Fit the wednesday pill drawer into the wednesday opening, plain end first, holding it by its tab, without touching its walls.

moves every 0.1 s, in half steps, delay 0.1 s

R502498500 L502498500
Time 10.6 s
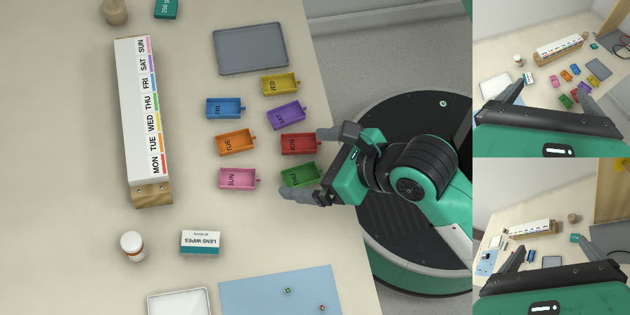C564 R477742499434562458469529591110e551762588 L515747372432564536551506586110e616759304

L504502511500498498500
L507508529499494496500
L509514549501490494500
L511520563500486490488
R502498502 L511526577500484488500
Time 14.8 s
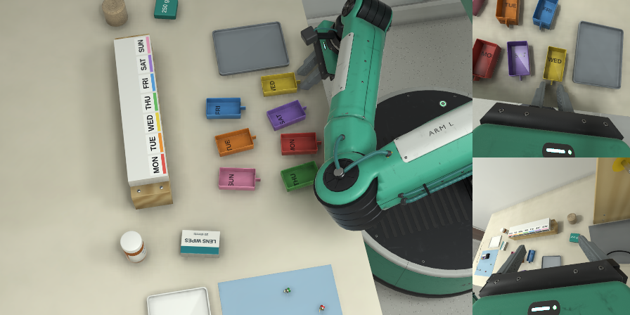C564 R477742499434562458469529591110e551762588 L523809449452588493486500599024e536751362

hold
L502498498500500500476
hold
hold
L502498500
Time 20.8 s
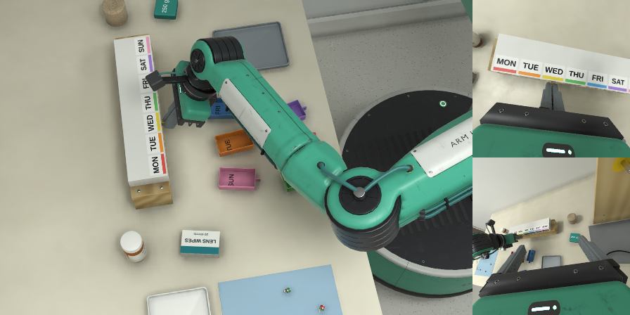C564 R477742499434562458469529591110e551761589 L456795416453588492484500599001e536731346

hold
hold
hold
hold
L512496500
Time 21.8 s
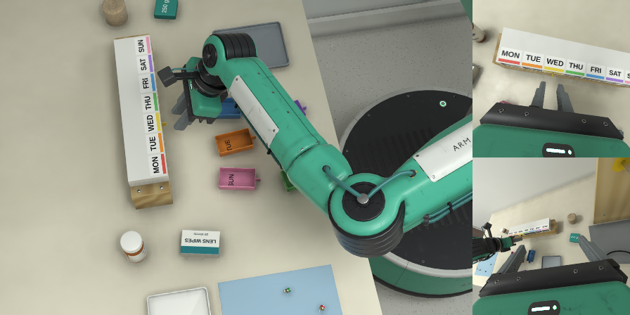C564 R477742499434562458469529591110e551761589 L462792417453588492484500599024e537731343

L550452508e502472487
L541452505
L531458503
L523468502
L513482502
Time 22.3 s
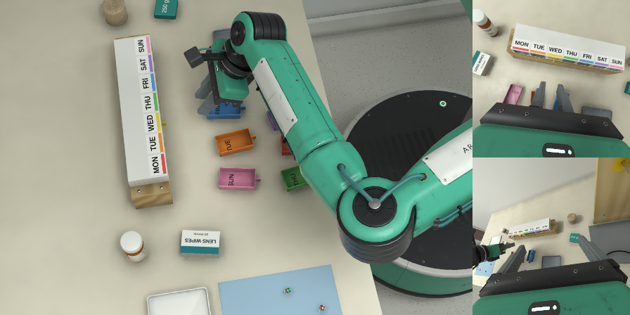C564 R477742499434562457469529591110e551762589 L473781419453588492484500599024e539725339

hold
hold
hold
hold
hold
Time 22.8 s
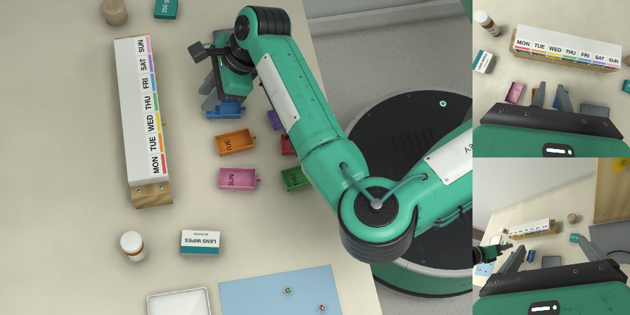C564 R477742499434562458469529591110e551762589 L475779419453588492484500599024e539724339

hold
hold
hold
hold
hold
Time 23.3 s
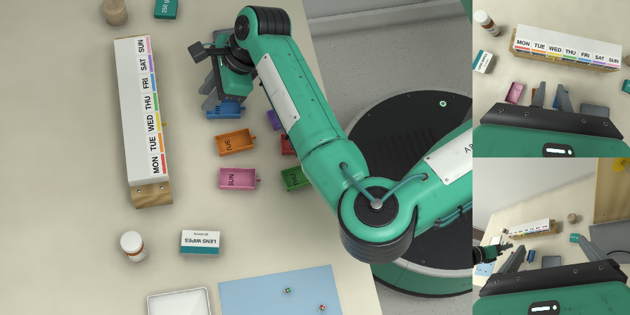C564 R477742499434562458469529591110e551762589 L475779419453588492484500599024e539724339

done
